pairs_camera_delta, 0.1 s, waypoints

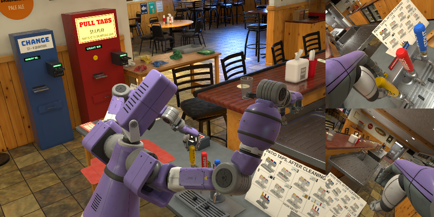R 444 27 1154, 32 75 59, 65 -62 44, 47, tips 15 16 125, 24 77 125, 6 77 125, -10 40 66. L 154 207 1716, 6 93 37, -98 12 -14, 22, tips 15 -26 124, 23 -63 126, 6 -63 125, -10 -42 57. Base. Camera 1143, -8 -93 -37

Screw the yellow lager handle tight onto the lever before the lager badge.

R: position x=+1 y=+0 z=+1 rotation rx=-0.3 ry=+0.4 rz=+0.4 grip=+1 thumb thumb_x=+0 thumb_y=+0 thumb_z=+0 index index_x=+0 index_y=+0 index_z=+0 middle middle_x=+0 middle_y=+0 middle_z=+0 ring ring_x=+0 ring_y=+0 ring_z=+0 | L: position x=+1 y=+1 z=-2 rotation rx=+2.7 ry=+35.4 rz=+14.0 grip=-14 thumb thumb_x=+2 thumb_y=-25 thumb_z=-8 index index_x=-2 index_y=+13 index_z=-4 middle middle_x=+0 middle_y=+10 middle_z=-4 ring ring_x=-1 ring_y=-1 ring_z=-1 | base forward=+0 left=+0 turn_left=+0.0
